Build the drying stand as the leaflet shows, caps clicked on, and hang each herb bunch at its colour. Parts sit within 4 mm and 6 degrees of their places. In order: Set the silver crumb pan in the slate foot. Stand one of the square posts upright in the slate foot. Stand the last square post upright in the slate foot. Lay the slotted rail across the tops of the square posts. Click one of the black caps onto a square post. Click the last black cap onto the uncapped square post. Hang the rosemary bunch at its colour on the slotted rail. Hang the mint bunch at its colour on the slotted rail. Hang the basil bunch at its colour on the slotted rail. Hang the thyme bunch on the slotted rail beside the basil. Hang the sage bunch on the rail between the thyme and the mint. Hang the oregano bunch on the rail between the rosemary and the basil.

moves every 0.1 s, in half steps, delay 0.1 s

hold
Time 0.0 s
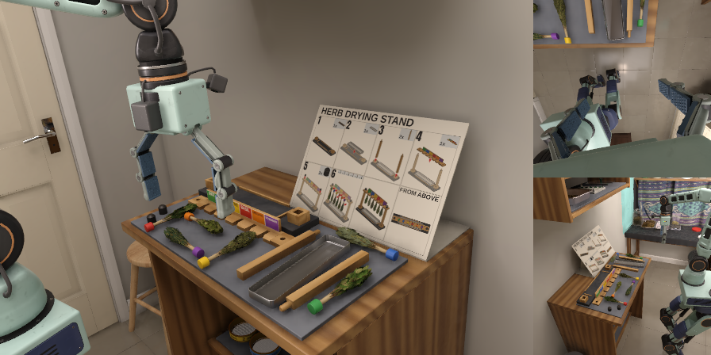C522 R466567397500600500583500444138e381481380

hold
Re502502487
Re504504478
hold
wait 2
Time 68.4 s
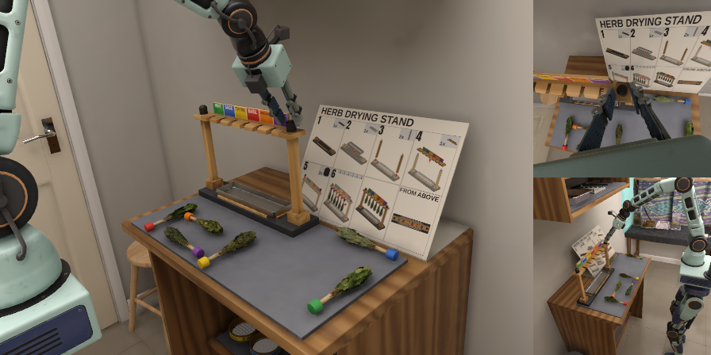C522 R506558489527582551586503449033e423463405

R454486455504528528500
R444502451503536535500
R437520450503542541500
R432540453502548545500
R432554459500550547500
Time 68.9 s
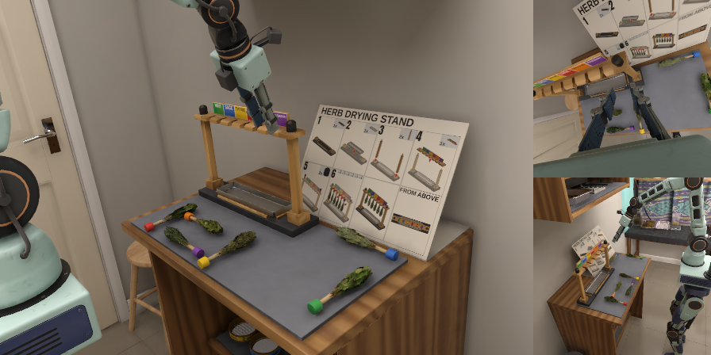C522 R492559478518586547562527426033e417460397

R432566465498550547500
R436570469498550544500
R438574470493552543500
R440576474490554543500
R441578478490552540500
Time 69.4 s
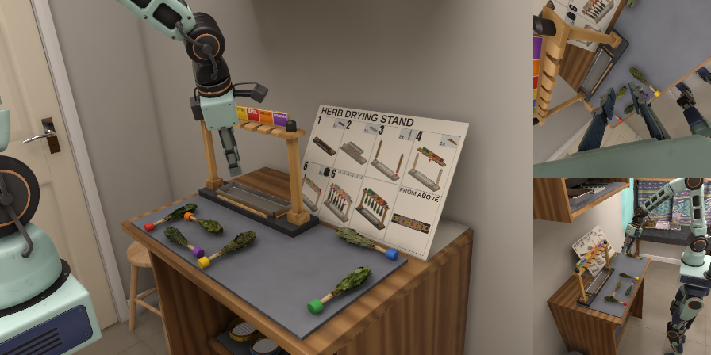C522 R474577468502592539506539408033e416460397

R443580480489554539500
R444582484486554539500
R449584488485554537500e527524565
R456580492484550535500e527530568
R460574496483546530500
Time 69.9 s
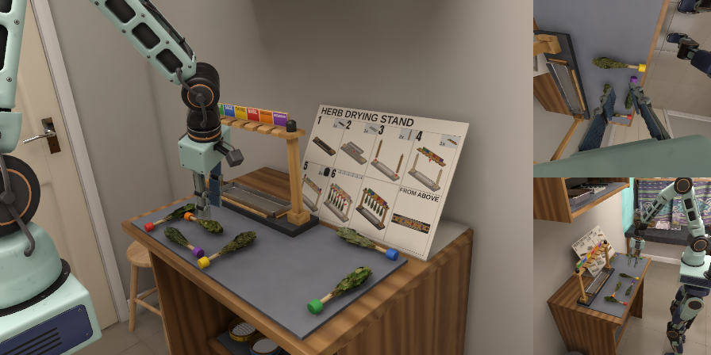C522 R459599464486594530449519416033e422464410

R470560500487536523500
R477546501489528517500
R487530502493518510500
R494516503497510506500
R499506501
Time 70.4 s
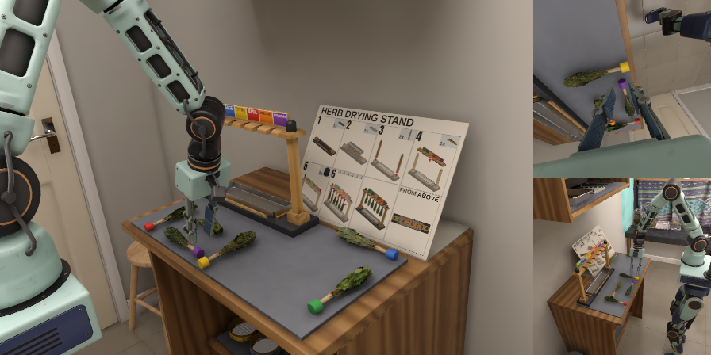C522 R453612464477594525426500433033e428472423

hold
hold
R497508500
R494518503497500500500
R493530507
R492538512
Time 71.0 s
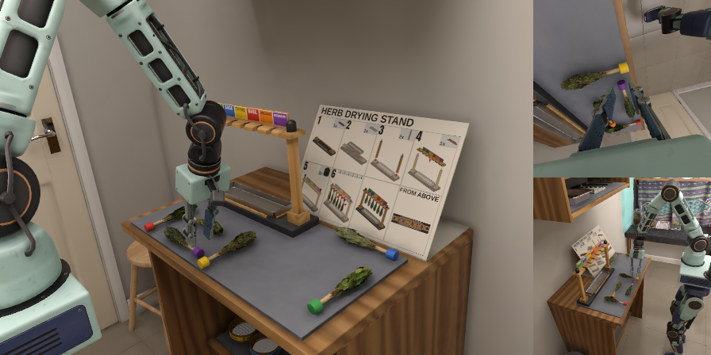C522 R452615464477594525425499434033e429473425

R492540509
R492534509
R493524507
R495516506
hold
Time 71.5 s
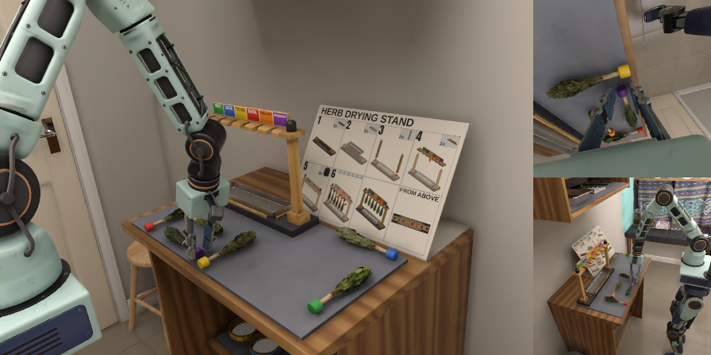C522 R450624466476594524425498434033e433479431

hold
hold
R500500500500500500485
hold
hold
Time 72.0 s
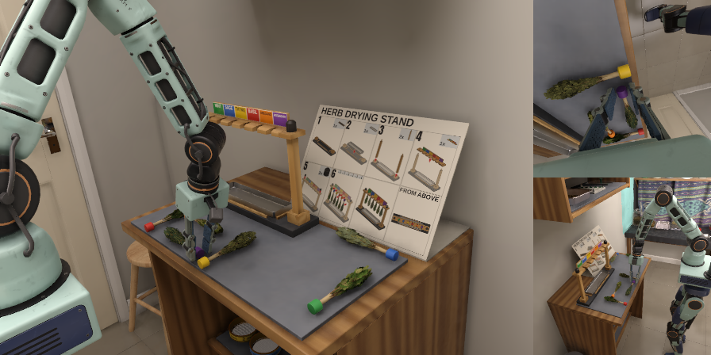C522 R450625467477594524425498434027e434479431

hold
hold
hold
R500494500
R500486500501498499500
R500472500503496494500
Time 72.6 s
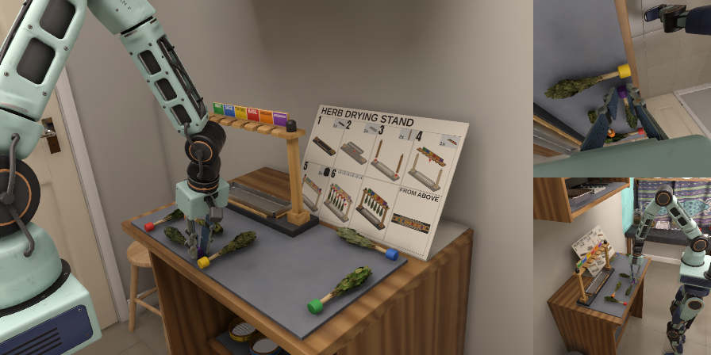C522 R450624467477594524425499434020e433479431

R503458500505492488500
R506444503509486481500
R510434507513480471500
R515430511515474460500
R519428515516470453500
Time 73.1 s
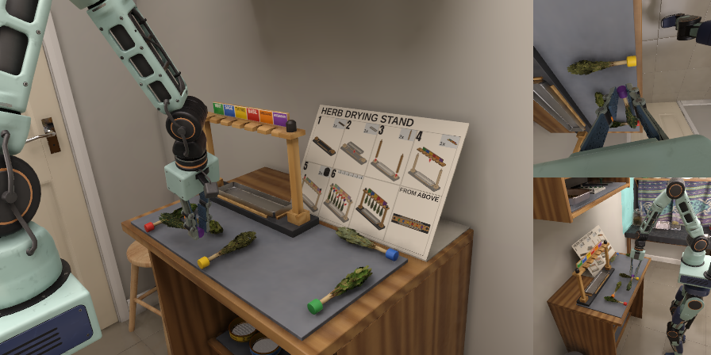C522 R452610468491595530436518425020e425469420

R525430517514470450500
R526436519511472453500
R522450518508476461500
R518464513504482469500
R519468512502486472500e497494470
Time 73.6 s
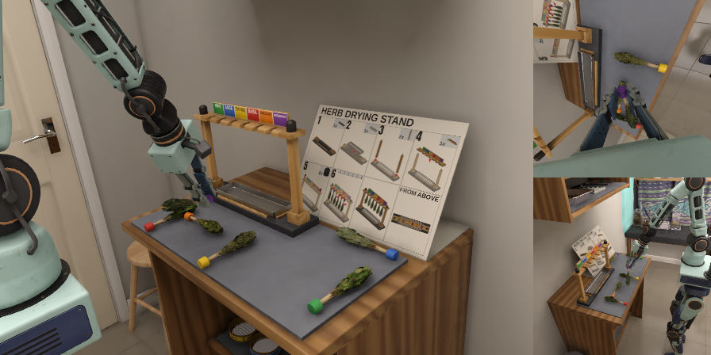C522 R458594472520588542470547417020e414461401

R519468512502486472500e505494472
R522466515502486469500e499496477
R525460517499484463500
R528452526498480455500
R537444531494478445500
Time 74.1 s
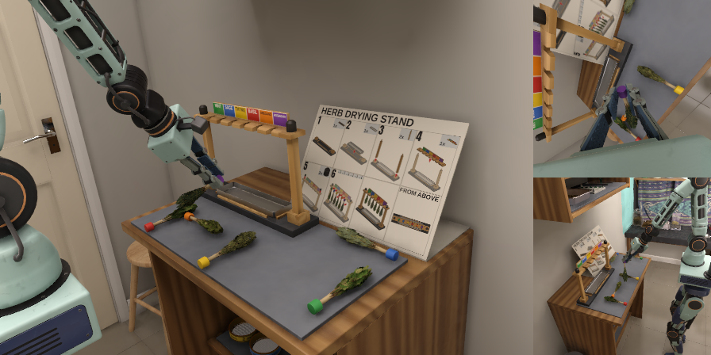C522 R464584476540579547499552414020e413459395

R544444532492478441500
R548444536488480437500
R550448538485482437500
R550454540483486438500
R548462539485490443500
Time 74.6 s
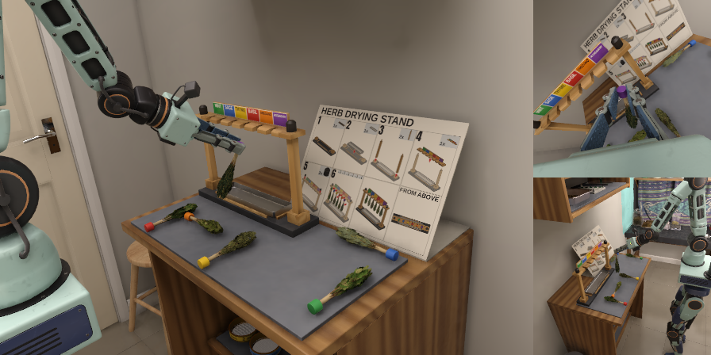C522 R477569486568553550540530414020e413460400

R544472535485492451500
R537480528487496461500
R526486519490498472500
R515494511495498482500
R509496505498500490500
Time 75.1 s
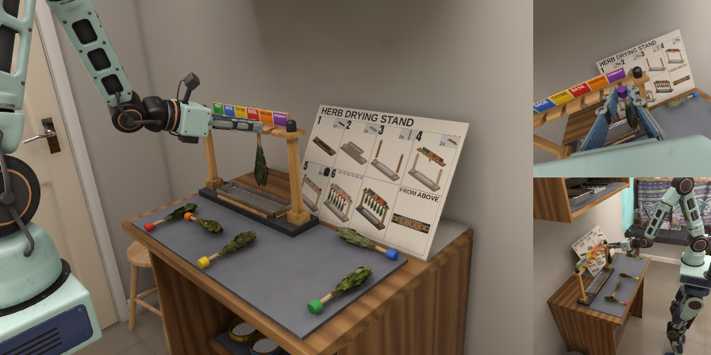C522 R486563494581531550551502414020e420466414

hold
R500500500500500500500
hold
hold
R503500503
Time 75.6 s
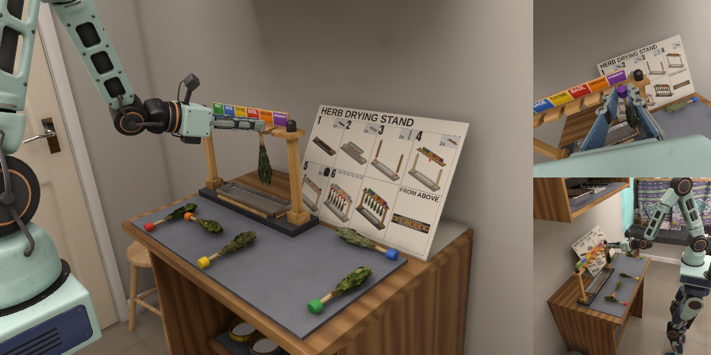C522 R487563494582529549552500414020e421467416

R507500507
R516502512
R523504519499500501500
R528502523
R528500523
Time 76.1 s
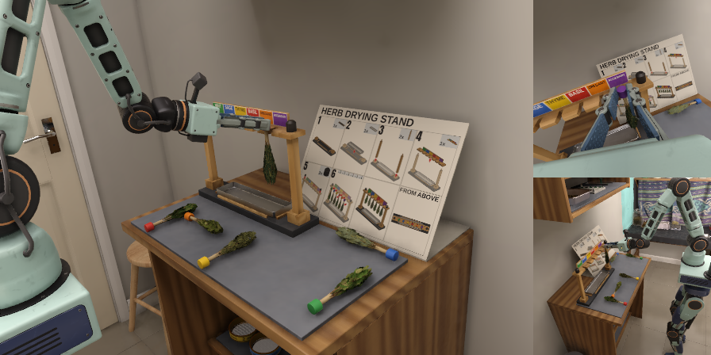C522 R491563497582529549551500414020e422468418

R522502520
R516504518
R512502511
R504502504
R500502500
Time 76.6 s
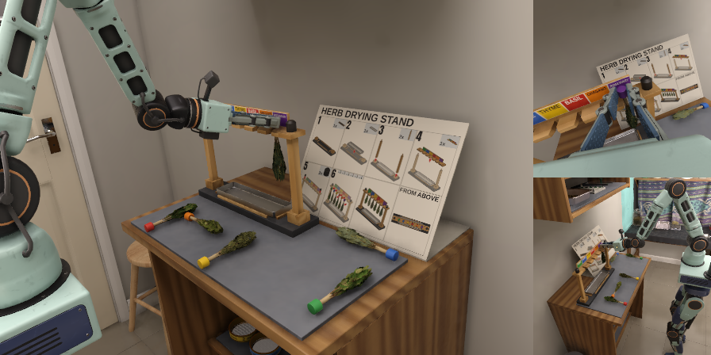C522 R496564502582529549551500414020e425470421

hold
hold
R500500500500500500511
R499500499
R494500497
R488496492
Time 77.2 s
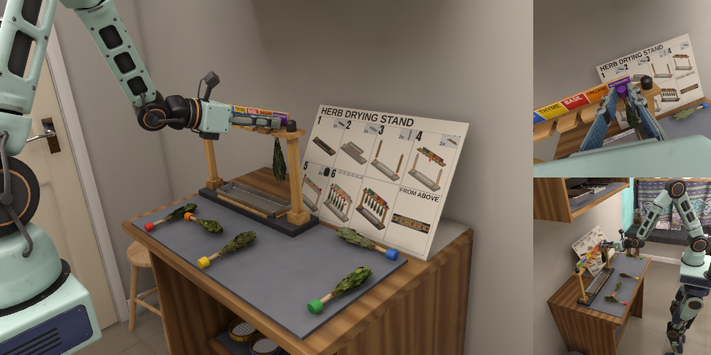C522 R495564502582529549552500414031e425470421

R480492484503504503500
R471490476506510505503
R464490462512520508500
R465494449519530512500
R471498437526540516500
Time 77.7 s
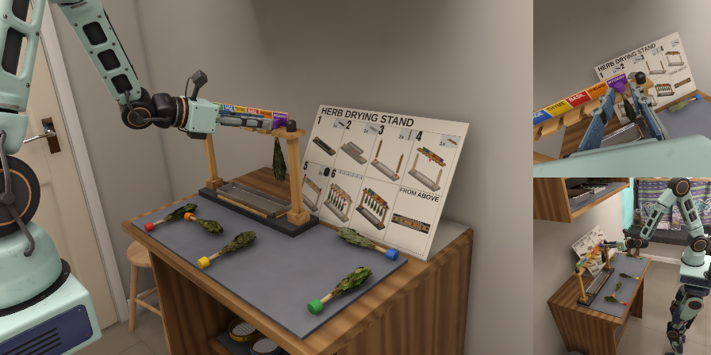C522 R488562495585530543542508410034e420467417

R480506427528548520500
R493512422529550521500
R502518418533554523500
R511524417533556523500
R517528423533554523500
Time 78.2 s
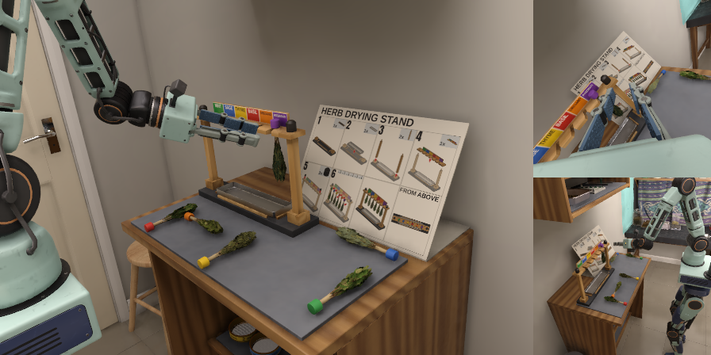C522 R485564476591538515501535407034e417465415

R521530421533556523500
R522532423532556524500
R524534427532552524500
R525536425532552524500
R527536427531554523500
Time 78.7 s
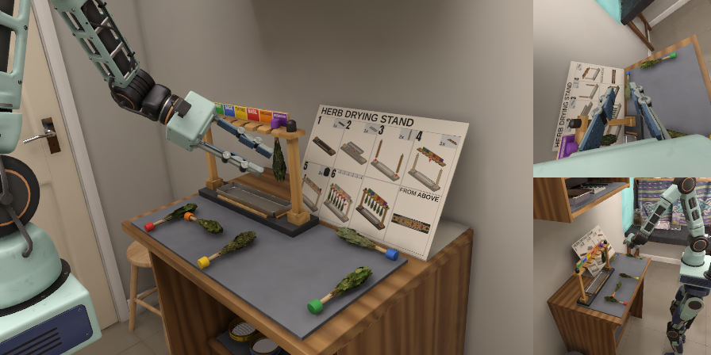C522 R490572456580558485449555434034e420464411

R527536432532552521500
R528540434533552523500
R528542434532552524500
R528544434532552524500
R529546437533552523500
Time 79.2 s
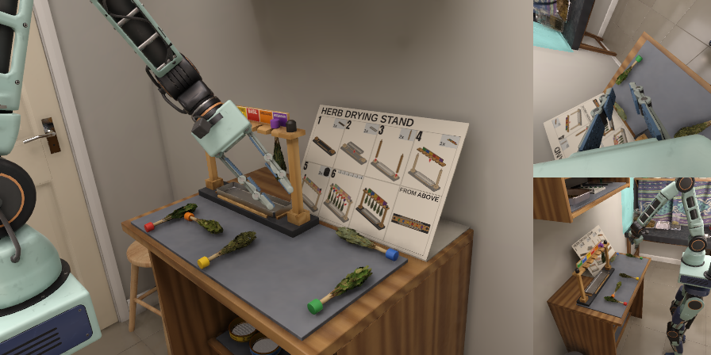C522 R498583436554579472416552487034e426464406

R529548439532554521500
R529552442531554523500
R526556445532552524500
R524558451532550521500e573524456
R520558458531548520500e578530442
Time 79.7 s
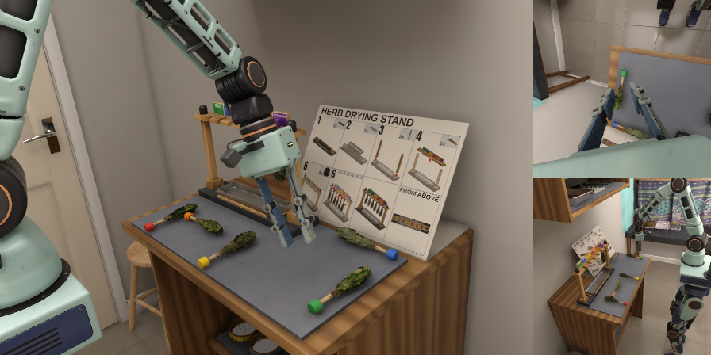C522 R505597421521596479415528544034e439467400

R517556467526542519500e572534436
R512548475522534515500e560532441
R506538484517528511500e546528450
R504524493512518508500e530520465
R501514499506510505500e519514477
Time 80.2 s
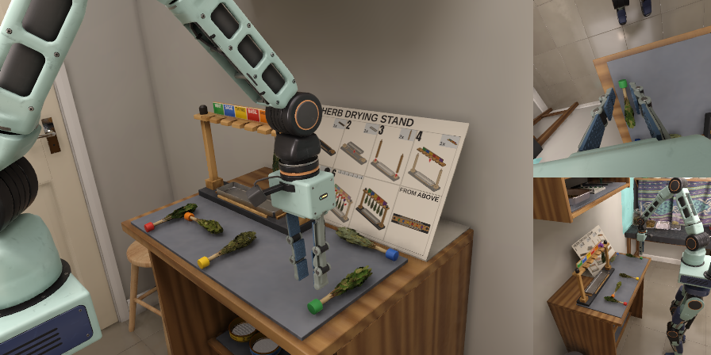C522 R509611413501600498435502576034e457475385

R500506500
hold
hold
R500510500
R500520500501500499500e512510492
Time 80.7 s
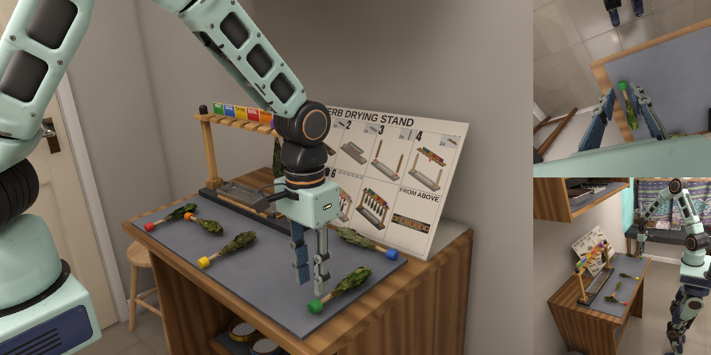C522 R510613412498600500438499579034e460477382

R500532500e521518486
R501538499e526524486
R499542499500498500500e529526486
R500536500e526524486
R500526500e518518489
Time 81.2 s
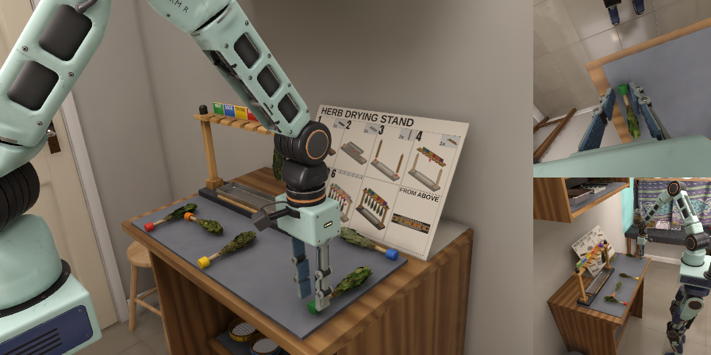C522 R510621412499600501438499578034e466483379

R500516500e511512491
hold
R500502500
hold
R500500500500500500484
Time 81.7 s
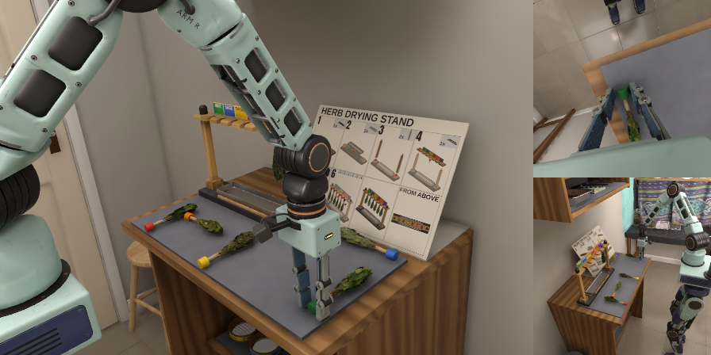C522 R510625412499600501438499578034e468486377

hold
hold
hold
hold
hold
R500494500
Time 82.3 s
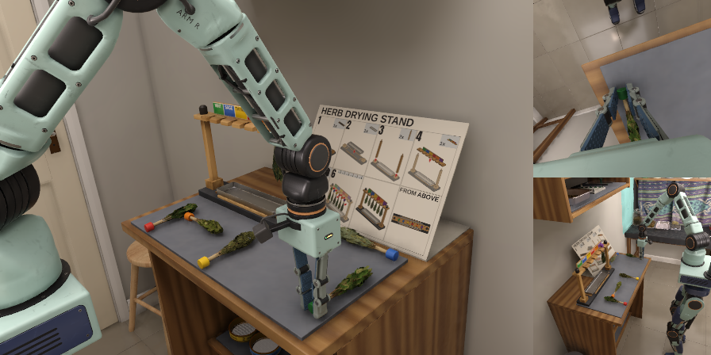C522 R510625412499600501438499578020e469486377

R499484501e494494489
R497470503497496497500e484484488
R494456503493492493500e470472503
R486438515487484488500
R478424526480476484500
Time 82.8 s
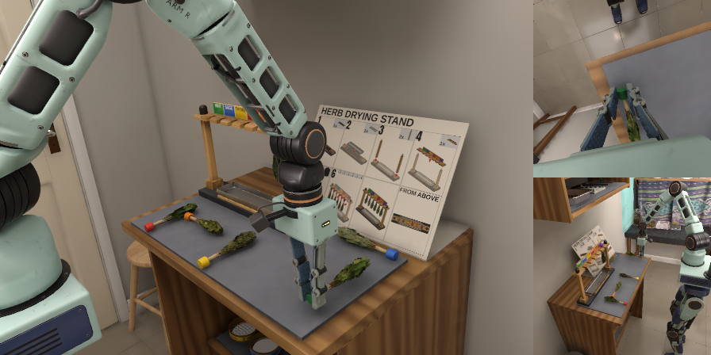C522 R509619413501600498436502576020e465482376

R468416541474468478500
R457416553468462473500
R446424564465456470500
R439432575462456470500
R437442580462456470500
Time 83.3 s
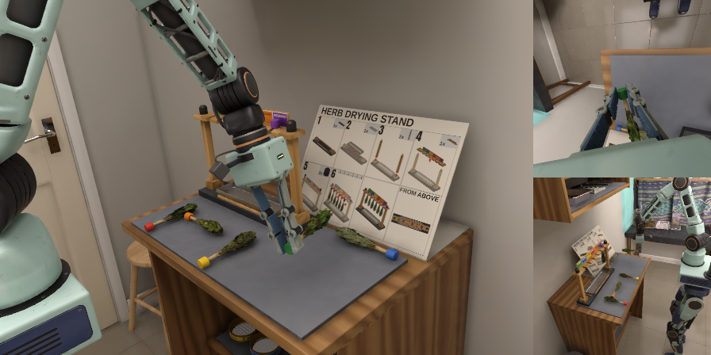C522 R497596426531592476419539543020e439466396

R435450585463456469500
R433456588465456470500
R432460592463456472500
R432464595462456470500
R433468593463456469500
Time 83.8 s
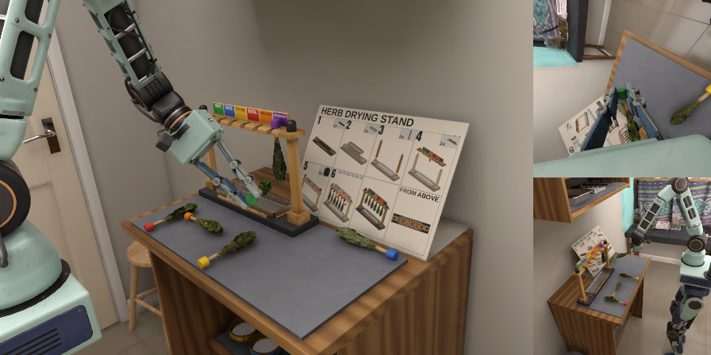C522 R481583447564570469425566496020e433468411

R433470596463456469500
R433472599461456469500
R435474600461456469500
R438476603461456469500
R442478601463456469500
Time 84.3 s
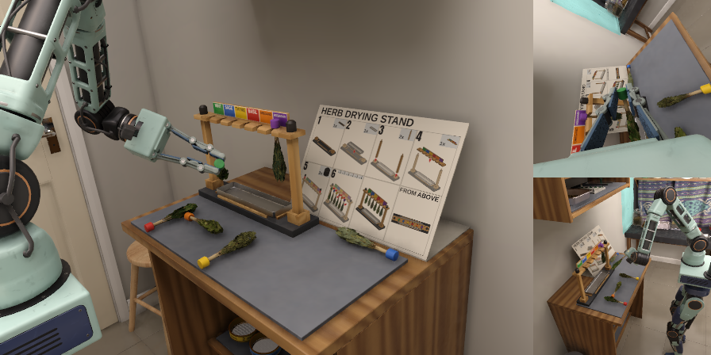C522 R463575474591538483460574445020e426480436

R443480603463454469500e431536554
R446480608462452470500e422528543
R449480611462454470500
R458484614462454470500
R466486616463454469500
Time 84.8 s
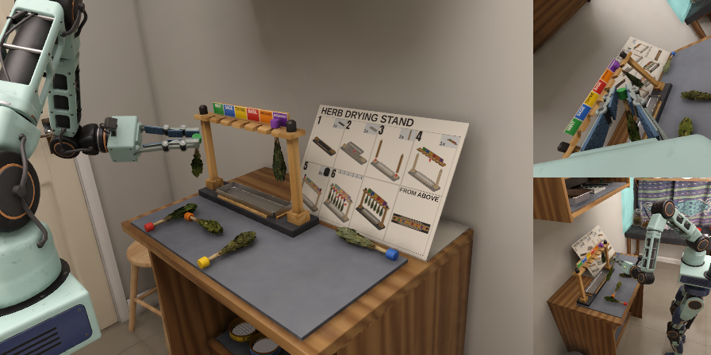C522 R447568503598509516509553416020e410490451

R478486613465454470500
R492488606465458473500
R505492595468462476500
R513496580472466480500
R518498560478474485500
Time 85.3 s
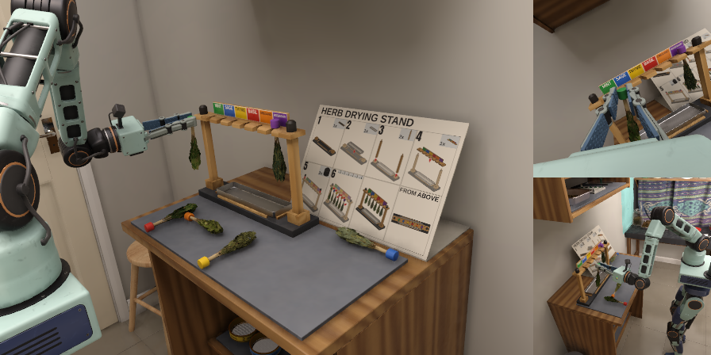C522 R441565533585495552552517416020e406494454

R521498539485482489500
R519500523490488493500
R513500512
R507500504499498499500
hold
